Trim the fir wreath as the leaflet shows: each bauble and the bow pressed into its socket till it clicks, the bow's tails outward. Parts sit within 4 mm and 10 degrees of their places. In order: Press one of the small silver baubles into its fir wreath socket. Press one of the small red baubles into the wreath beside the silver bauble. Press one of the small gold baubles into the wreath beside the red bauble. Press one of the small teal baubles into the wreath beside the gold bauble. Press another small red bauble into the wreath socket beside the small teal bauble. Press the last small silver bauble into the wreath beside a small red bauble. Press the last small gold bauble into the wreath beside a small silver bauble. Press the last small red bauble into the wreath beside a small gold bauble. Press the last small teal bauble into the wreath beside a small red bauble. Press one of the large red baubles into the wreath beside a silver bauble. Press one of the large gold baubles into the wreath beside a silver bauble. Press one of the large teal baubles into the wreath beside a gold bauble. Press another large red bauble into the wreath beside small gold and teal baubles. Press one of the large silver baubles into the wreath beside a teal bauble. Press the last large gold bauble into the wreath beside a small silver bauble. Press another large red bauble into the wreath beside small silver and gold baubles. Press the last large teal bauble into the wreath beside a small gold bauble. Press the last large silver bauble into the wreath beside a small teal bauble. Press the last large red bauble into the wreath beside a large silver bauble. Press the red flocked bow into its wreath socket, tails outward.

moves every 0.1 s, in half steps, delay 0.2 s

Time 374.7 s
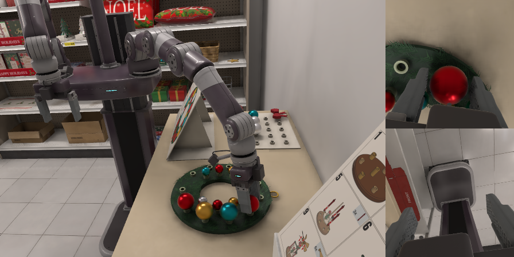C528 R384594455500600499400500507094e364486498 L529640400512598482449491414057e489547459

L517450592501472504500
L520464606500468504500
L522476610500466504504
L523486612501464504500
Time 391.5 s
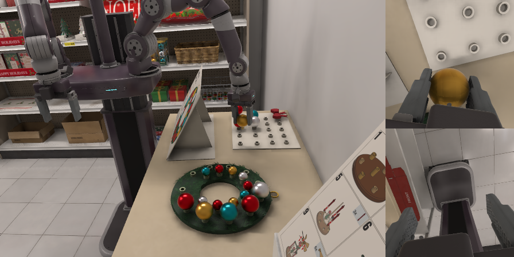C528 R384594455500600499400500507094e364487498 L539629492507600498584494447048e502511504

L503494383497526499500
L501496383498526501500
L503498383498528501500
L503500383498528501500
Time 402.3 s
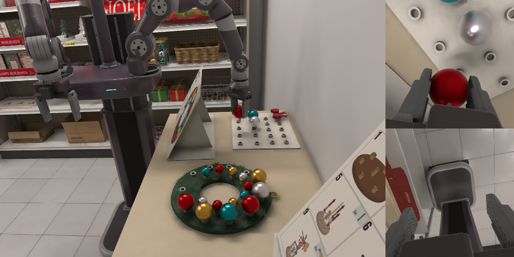C528 R384594455500600499400500507094e364487498 L538631518501600501567500426048e505512520

L492486393498488501500
L492492392498488501500
L490494392498488501500
L490498394498488501500
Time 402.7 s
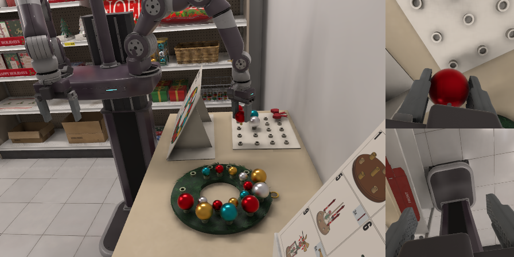C528 R384594455500600499400500507094e364487498 L537628499500600500573500431048e503511506

L492500393498488501500
L493500391497488499500
L492500393497488499500
L492502393497488499500
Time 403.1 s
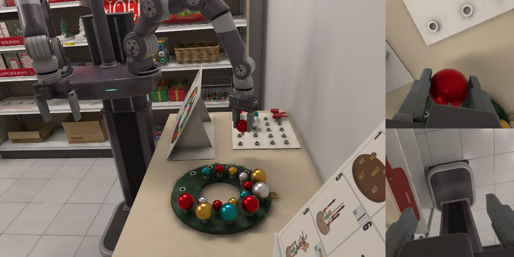C528 R384594455500600499400500507094e364487498 L536628476500600500578501438048e500514493

L491504396500488500500
L491508407500490500500
L493510423497492499500
L495514448
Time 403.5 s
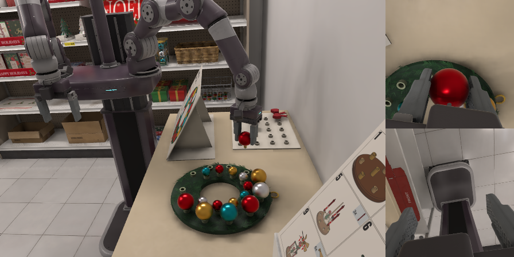C528 R384594455500600499400500507094e364487498 L534629454500600501584501445048e498520481

L497516471497498499500
L498512490
hold
hold
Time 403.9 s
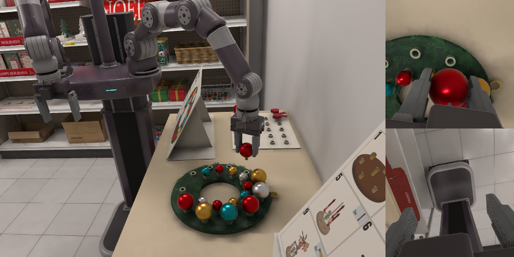C528 R384594455500600499400500507094e364487499 L534632444500600500585500448048e497525476

hold
hold
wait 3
L499512503
L499528503
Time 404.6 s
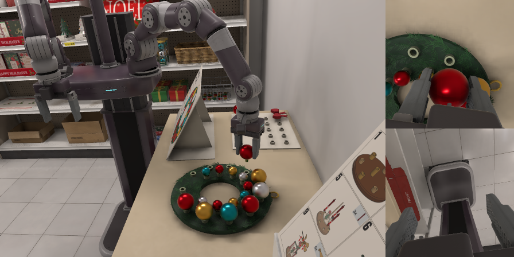C528 R384594455500600499400500507094e364487498 L534632444500600500585500448048e497525476

L499538503
L498538501
L496532501
L496524501
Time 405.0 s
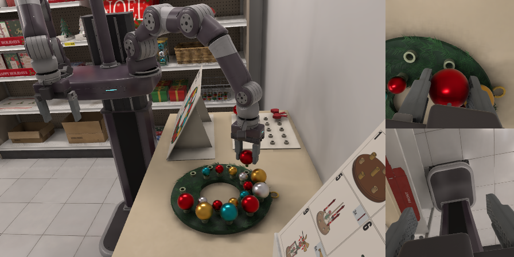C528 R384594455500600499400500507094e364487498 L534641444500600500585500448048e499530475

L499516503
L499516503
L499514503
L498514501
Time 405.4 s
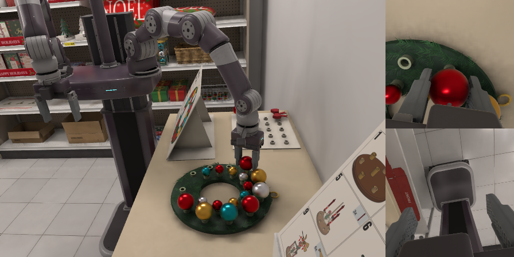C528 R384594455500600499400500507094e364487499 L534644444500600500585500448048e500534475

hold
L498502501
hold
hold
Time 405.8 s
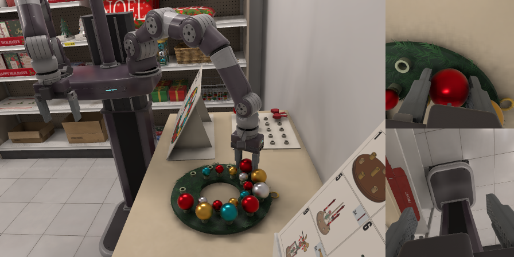C528 R384594455500600499400500507094e364487498 L534646445500600500585500448048e500536474

L498500501499498498515
L498498501499498498509
hold
L499496503500500500500
hold
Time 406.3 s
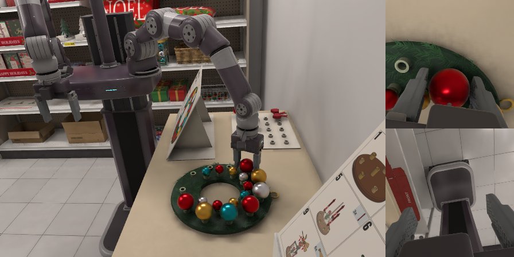C528 R384594455500600499400500507094e364487498 L534646444500600500586500448057e500536474

hold
hold
L498498501
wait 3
L499482503
L500464506
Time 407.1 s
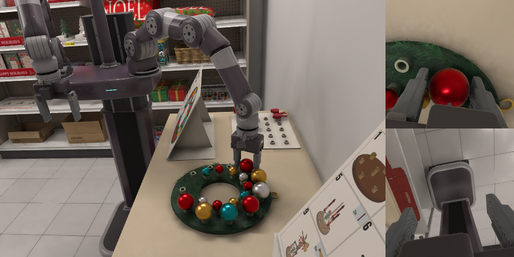C528 R384594455500600499400500507094e364487498 L534646444500600500585500448057e500536474

L503450523
L507448545
L515458571
L519472591
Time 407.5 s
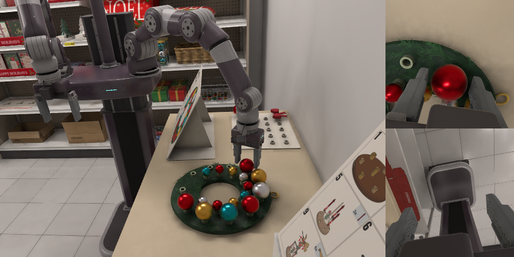C528 R384594455500600499400500507094e364487498 L534639447500600500585500448057e500528478

L521486603
L522494605500500500504
L521498608
L521498608
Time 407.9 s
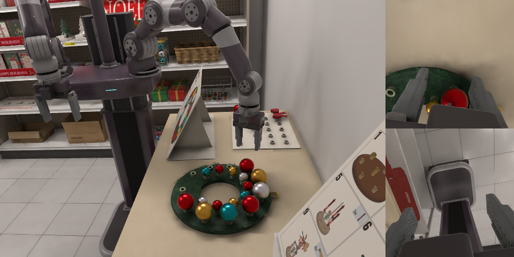C528 R384594455500600499400500507094e364487498 L539635466500600499585500448058e503521490

L521498608
L523498607
L524500609
L523500607
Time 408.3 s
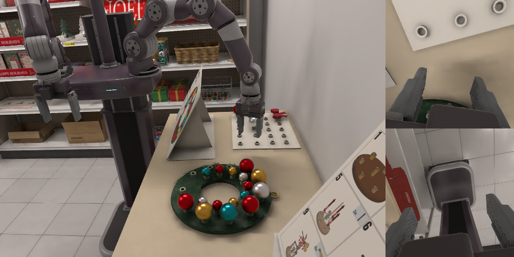C528 R384594455500600499400500507094e364487498 L544634488500600499585499448061e508519503

L523498607
L523498607
L523500607
L522500605
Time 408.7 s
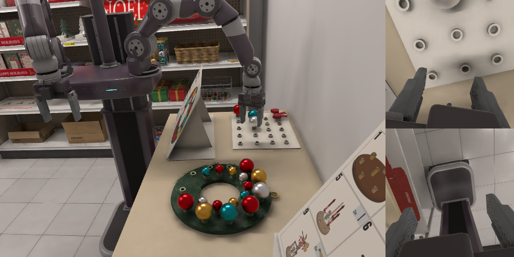C528 R384594455500600499400500507094e364487498 L549634510500600499585499448061e511519517

L523500607
L523500607
L521506597
L518510583
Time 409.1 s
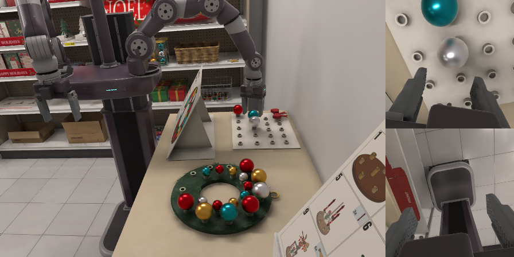C528 R384594455500600499400500507094e364487498 L554635532500600499585500448061e512522531

L514514561
L508514538
L502510516
L500504504500500500500
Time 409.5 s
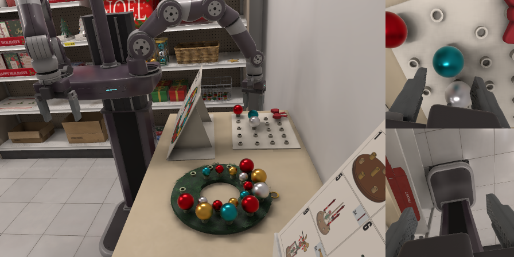C528 R384594455500600499400500507094e364487498 L558638548500600499585500448061e514527539

hold
hold
hold
hold
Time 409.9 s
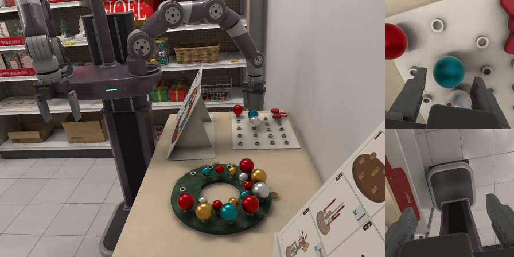C528 R384594455500600499400500507094e364487498 L558638549500600499585500448061e514528539

L497498499
L497498497
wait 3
L498512501
L498528501
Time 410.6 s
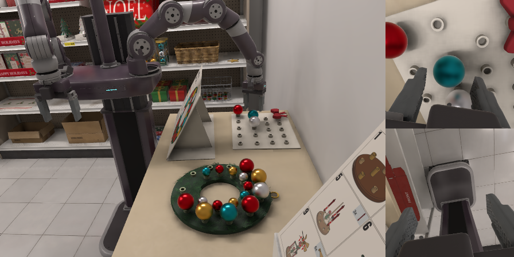C528 R384594455500600499400500507094e364487498 L558638548500600499585500448061e514528539

L498538501
L498540501
L496532500
L496520500
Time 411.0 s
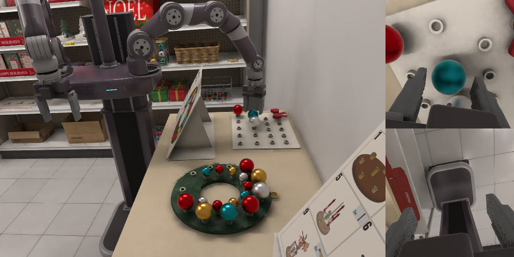C528 R384594455500600499400500507094e364487498 L558645548500600499585500448061e516534540

hold
hold
L499498498
L499500498500500500460
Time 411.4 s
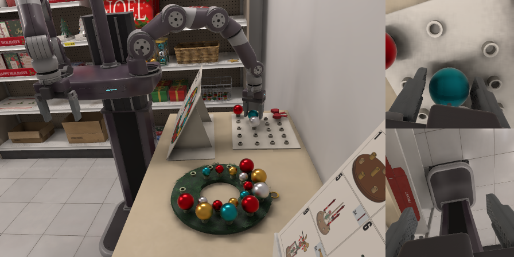C528 R384594455500600499400500507094e364487498 L558648549500600499585500448061e516536540

L498500501500500500460
L498498501500500500460
L498496501500500500490
L499496498500500500490
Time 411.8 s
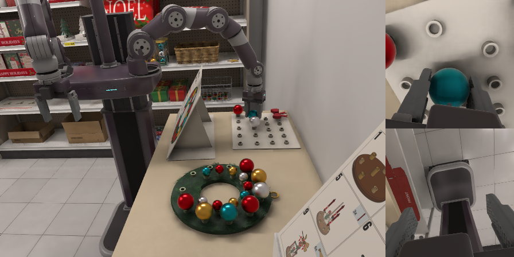C528 R384594455500600499400500507094e364487498 L558649549500600499585500448048e516537540

L497498499499500498490
hold
L498498501
hold
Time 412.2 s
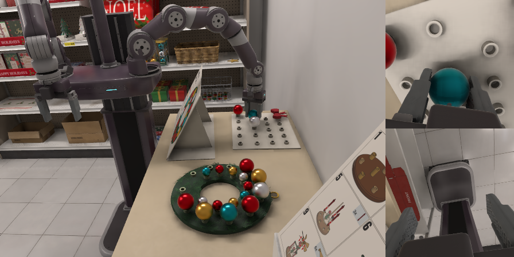C528 R384594455500600499400500507094e364487498 L558649548500600499585499448048e516536540

hold
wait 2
L498482501
L497462499
L494440490
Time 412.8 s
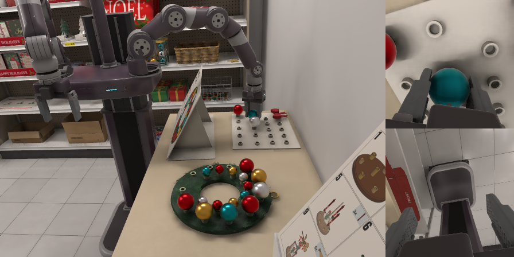C528 R384594455500600499400500507094e364487498 L558648549500600499585499448048e516535540

L488428475
L478426451501500502500
L469436428
L463450411
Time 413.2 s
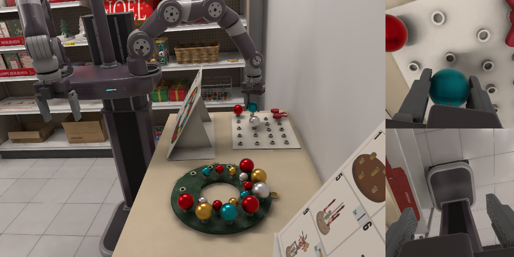C528 R384594455500600499400500507094e364487498 L556634543501600499586499448048e512523536

L462464403
L458476400
L458484398
L455492397
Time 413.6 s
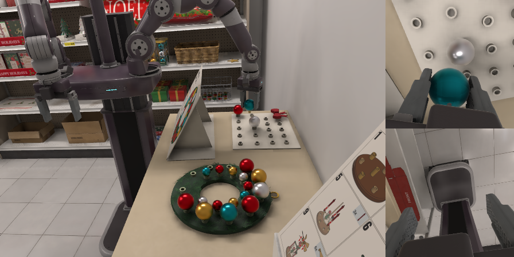C528 R384594455500600499400500507094e364487498 L548626524500600500586500448048e507513524

L455496397
L455496397
L457498397500500500500
L457498397
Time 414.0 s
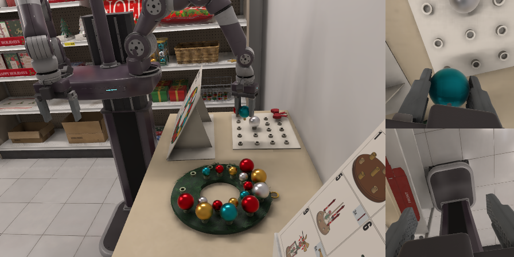C528 R384594455500600499400500507094e364487498 L539625503500600500586500448048e503509511

L458500398
L458500398
L457502397
L458504398
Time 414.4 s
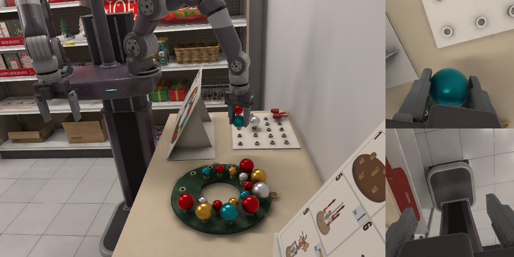C528 R384594455500600499400500507094e364487498 L530626479500600501586500448048e498509497

L458508400
L462514410
L467518423
L476524451
